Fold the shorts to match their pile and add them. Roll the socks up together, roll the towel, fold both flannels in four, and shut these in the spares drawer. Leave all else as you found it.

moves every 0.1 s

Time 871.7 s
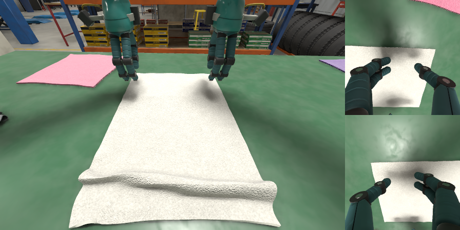C543 R528538335497600502499502400050t500466645i512533646m488533646e574448283 L472539335504600502501498600050t500534645i512467647m488467646e419460284 E500543

R500501525 L500502525
R500501521 L500502521
R500501512 L500500512
hold
hold
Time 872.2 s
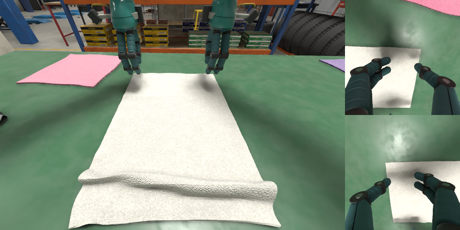C543 R529539343497600502499502400050t500466645i512533646m488533646e569454285 L473539344504600502501498600050t500534645i512467647m488467646e425463285 E500543

L500500500
R500500502t500504500i500496500m500496500 L500501502t500496500i500504500m500504500
R500502507499500499500i500498500m500497500 L500502507499500501500i500503500m500503500
R500505511498500499500t500511498i500492499m500492499 L500504511498500501500t500489498i500509499m500508499
R500507514498500500500t500503500i500498500m500498500 L500507513498500500500t500497500i500502500m500502500
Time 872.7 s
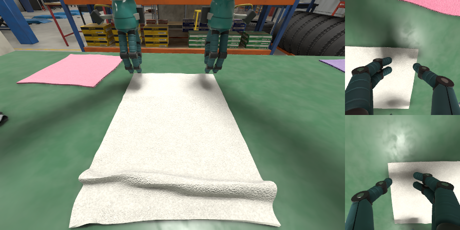C543 R529540346498600501499501400042t500471645i512530646m488530646e566457285 L473540347503600501501499600042t500530645i512471647m488470646e430464286 E500543

R500508515497500500500t500509498i500492499m500493499 L500508514497500500500t500491498i500508499m500508499
R500509513497500500500t500497501i500501501m500501501 L500509512497500500500t500503501i500498500m500499500
R500511510497500500500 L500512509497500500500
R500512507 L500513507
R499513505 L501513506m500498501
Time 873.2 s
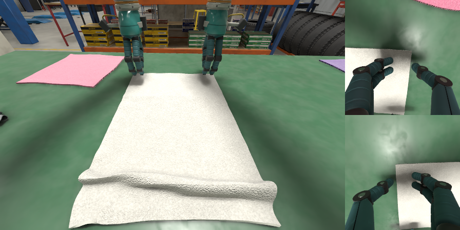C543 R529546352497600496500496400039t500472645i512528647m488528647e552470285 L473546352503600496501504600039t500529645i512472646m488472646e445473286 E500543

R500512504m500501500 L500513504e535516493
R500512501t500499500 L500513500e537517490
R500507500 L499507499e524510493
R500503501 Le509504497
L500503500i500500501
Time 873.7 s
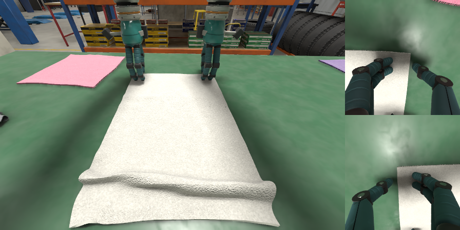C543 R529550353497600496499496400041t500470645i512528647m488528647e544477283 L472550353503600496501504600040t500530645i512472646m488472647e459479282 E500543

hold
Rt500504500i500496500m500495500 Lt500496500i500503501m500504500
R500501500t500505500i500495500e508496503 Lt500495500i500504501m500505500
R500501499t500505500i500495500m500495500e514492505 L500503500499500500500i500504500m500505500e483497505
R500501499500500500500t500505500i500495500m500495500e513492504 L500504499t500495500i500505500m500505500e473495507
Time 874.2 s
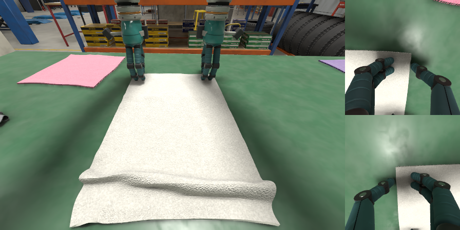C543 R529550352497600495500495400033t500475645i512525647m488524647e546476284 L473550353503600495501504600034t500526645i512475646m488475647e457478283 E500543

R500501499t500505500i500495500m500495500e510493503 L499503499t500495500i500505500m500505500e474495506
R500501499499500500500t500505500i500495500m500495500e508495502 L499503497499500500500m500505500e481497504
R500501498t500505500i500495500m500495500e506497502 L500503497t500495500i500504500m500505500e488499502
R500501498t500505500i500495500m500495500 L500503497499500500500t500495500i500504500m500505500
R500501498499500501500t500505500i500496500m500495500 L499503497i500504500m500505500
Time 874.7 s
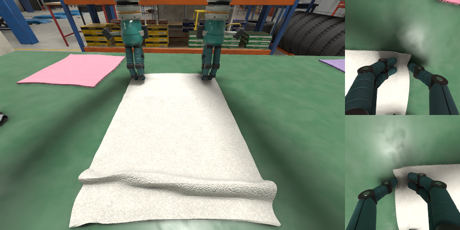C543 R529550351498600494500494400020t500482645i512518646m488518647e551473285 L473550351503600494501506600022t500520645i512480646m488481647e448476285 E500543

R500501498t500505500i500496500m500495500 L499503497498500500500t500495500i500504501m500505500
R500501498498500500500t500505500i500496500m500495500 L499503496t500495500m500505500
R500501498t500505500i500496500m500495500 L500503496498500500500i500504501m500505500
R499501498498500500500t500505500i500496501m500495500 L499503497497499500500t500496500i500504500m500505500
R501501498498500500500t500505500i500496501m500495500 L500503497497499500500t500496500i500504500m500505500
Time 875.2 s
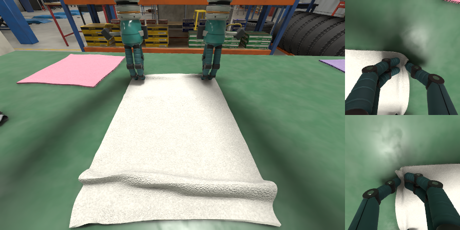C543 R529550349497600491500491400006t500489645i512513646m488511647e549474285 L473550350503600491501509600010t500514645i512487646m488488647e450477285 E500543

Rt500505500i500496500m500495500 Lt500496500i500504500m500505500
R500501500502501499500t500505500i500495500m500495500 L500503499502500500500t500495500i500504500m500505500
R500501500505501500500t500506500i500495500m500494500 L500502499505500500500t500495500i500504501m500506500
R501501499505500500500t500507499i500495500m500493499 L499502498505500500500t500495500i500504501
R501501499503500500500t500502499i500494500m500498499 L499502499503500500500t500498499i500505500m500502499
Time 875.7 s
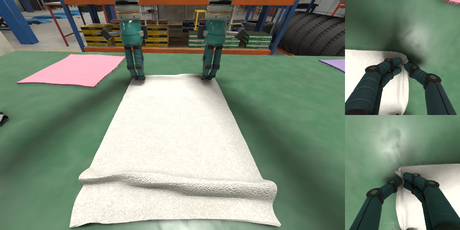C543 R529550349497600495499495400001t500491647i512509648m488508648e557469286 L473549349503600495501505600003t500512647i512491647m488491648e440474286 E500543

Rt500502498i500493499 Li500506500
Ri500492499 Li500507499
R500502501t500514494i500492496m500490496 Lt500492497i500505498m500507498
Rt500522489i500486492m500484493 Lt500483493i500510495m500513495
Rt500529484i500481489m500479490 Lt500475487i500516491m500519491
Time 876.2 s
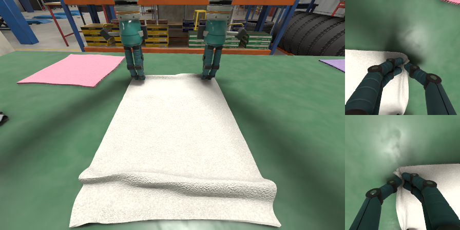C543 R529549349497600496499496400000t500491647i512507647m488507647e557468286 L473549349503600496501504600001t500511646i512494647m488492647e439474286 E500543

Lt500474486i500518490m500520490
hold
R501500500502500500500t500526485 L499502500502500500500
R502497499505500500500 L498499499505500500500
R502495497508500501500 L498496497508500499500
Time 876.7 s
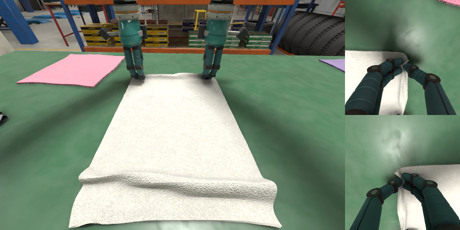C543 R529549348497600501499501400000t500493646i512506647m488507647e561465286 L473549348503600501501499600000t500510646i512494646m488493647e435472286 E500543

R501493495509500502500 L498493495510500498500
R502492494510500501500 L498492493511500499500
R502492493511500501500 L498492492511500499500i500517491
R502493491512500501500e515471494 L498493491512500499500
R503494490513500500500 L497493490513500500500
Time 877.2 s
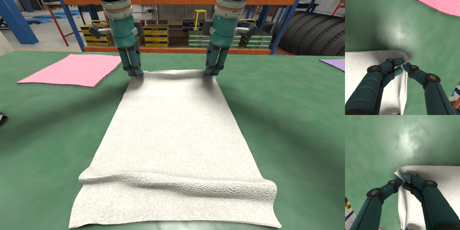C543 R529544345495597523499523403000t500493646i512506647m488506647e573451284 L472545345505597523501477597000t500510646i512494646m488494646e419464284 E500543

R503494489513500500500 L497494489513500500500
R503497488512500500500 L497498488512500500500e483487494
R503500489512500500500e505486496 L497500488512500500500
R503502489512500499500e509496497 L497500489513499500500
R503503490512500499500 L498503489512499500500t500476486
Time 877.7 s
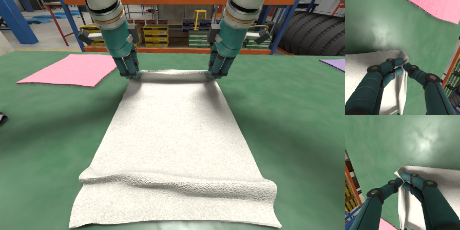C543 R530543339495589545500545411000t500493646i512506647m488506647e576440281 L472543339505589546501454589000t500510646i512494646m488495646e410458281 E500543

R503504493511501500500 L497504492510500500500
R502507495509501500500 L497506494509500500500
R502508498507501499500i500482491e504511502 L497508497508499500500
R502508499506501499500e502510502 L497509499505499500500
Re501507501 L498505500
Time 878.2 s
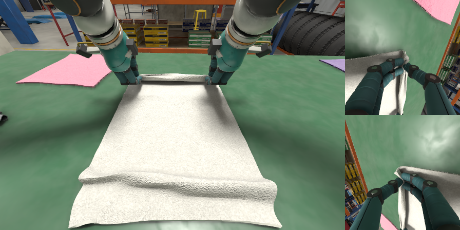C543 R530546336495582557499557418000t500493646i512506647m488506647e579445281 L472546337506582557501443582000t500510646i512494646m488495646e407462280 E500543

L498501500501499501500
hold
hold
hold
R502501501497500499500t500522487i500485492m500484492 L498501500497500500500t500479488i500514493m500514493
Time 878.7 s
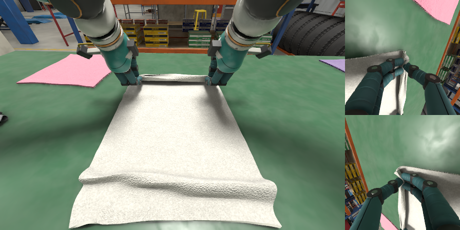C543 R530546336495582557499557418000t500493646i512506647m488506647e579445281 L472546337506582557501443582000t500510646i512494646m488495646e407462280 E500543

R501500501494500499500t500505495i500500497m500499497 L499501499493500500500t500495495i500499498m500499498
R501499500490501499500t500483499i500518500m500518500e494492500 L499500498489499501500t500515499i500481500m500481500
R501501499486501499500t500474499i500522500m500521500e495495500 L499500497485499501500t500522500i500478501m500479501e509488503
R501502498483501499500t500471500i500525501m500525501 L499501497483500501500t500526501i500474502m500475501
R500501498482500500500t500483500 L500502497482500500500t500516501i500484501
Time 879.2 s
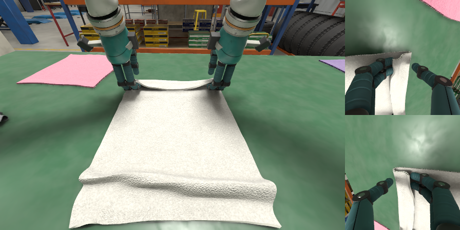C543 R530546335496593536499536407043t500468645i512528646m488528647e576442281 L471547335505593535501465593042t500532646i512472647m488473647e410458281 E500543

R499502497482500500500t500494500m500509500 L500503495482500500500t500506500m500491500
R499503496482500500500i500503500 L500503496482500500500i500497500
R499503496482500500500 L501503497482500500500t500499500
R500503497483500500500t500501500 L500503497483500500500
R499503497486500500500 L500502497486500500500
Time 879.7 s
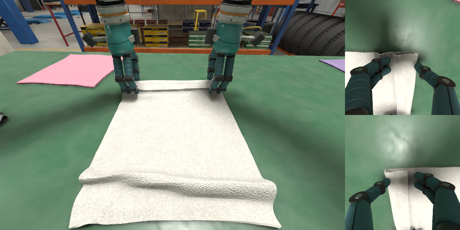C543 R530548332495600503499503400051t500465645i512533646m488533647e575451283 L472548332505600503501497600050t500534646i512467647m488467647e417462283 E500543

R499502497490500500500 L500502497490500500500
R500500497494500500500 L500500497494500500500
R500497497497500500500 L500497497
R500492499502500500500 L500491499502500500500
R500487502505500500500 L500486502505500500500
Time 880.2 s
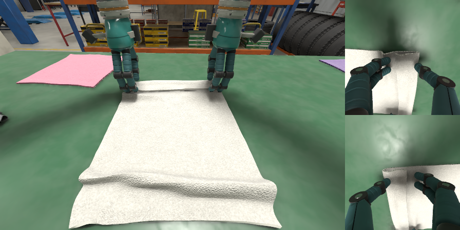C543 R529546331495600498499498400051t500466645i512533646m488533647e574453283 L472546331505600498501502600050t500534646i512467647m488467647e418463284 E500543

R500485505 L500486505
R501487507501500500500 L500488507
R501493506 L500493506
hold
hold
hold
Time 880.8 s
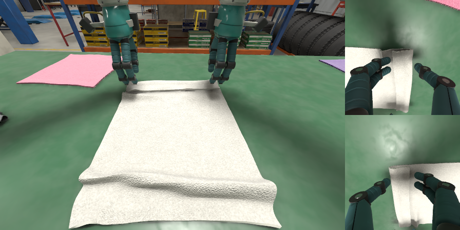C543 R530541333495600500499500400051t500466645i512533646m488533647e575449283 L472542333505600499501501600050t500534646i512467647m488467647e418460284 E500543

R499501506499500499500t500503500i500497500m500497500 L500500503499500501500t500497500i500503500m500503500
R498502511497500499500t500504500 L501502507497500501500t500496499i500503499
R497504512495500499500t500503500 L502504508495500501500t500497500i500503500
R497506511495500499500t500505499i500496499m500496499 L502505506495500501500t500495499i500504499m500504499
R498507507496500499500t500500501i500499500m500499500 L502506504496500501500t500500501i500501500m500501500
